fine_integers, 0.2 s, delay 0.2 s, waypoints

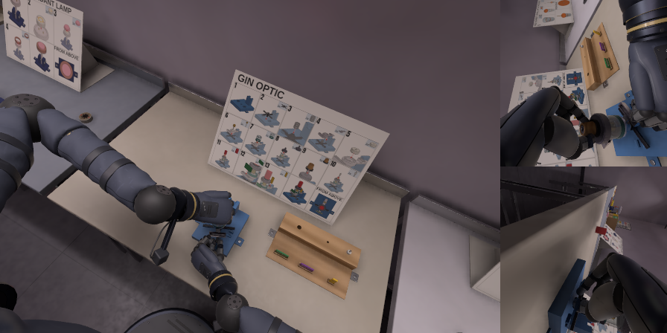R 406 52 914, 83 23 -51, -27 96 0, 1, tips 14 32 125, 17 52 125, 6 44 69, -10 41 61, -21 40 55. L 451 66 1028, 47 19 -86, -42 91 -3, 8, tips 15 -29 124, 16 -60 126, 7 -45 63, -10 -42 56, -22 -41 51. Camera 216 -89 1647, 53 22 -82, 53 -84 12
40645,5168,91360,-2851,20853,1632,58,1422,3195,12503,1671,5153,12460,632,4353,6860,-970,4077,6101,-2124,4019,5534,45065,6633,102759,-5733,25537,1206,771,1467,-2939,12418,1555,-5953,12570,687,-4465,6260,-1047,-4220,5621,-2182,-4142,5100

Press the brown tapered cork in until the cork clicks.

40195,6340,91459,-1115,21039,666,16,1498,4118,12300,1654,5037,12399,632,4355,6785,-984,4004,6125,-2117,4012,5450,45059,6691,102810,-5755,25529,1205,0,1732,-4773,11833,1824,-4289,11968,678,-4488,6338,-1069,-4245,5589,-2142,-4140,5097
